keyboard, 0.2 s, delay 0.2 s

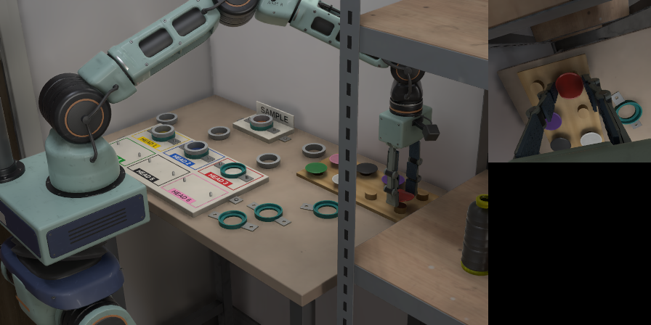R 290 824 1412, 1 100 0, -75 1 -66, 48. Base. Camera 876, -2 47 88, 100 5 0

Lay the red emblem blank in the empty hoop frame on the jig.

> a41 r4 w21
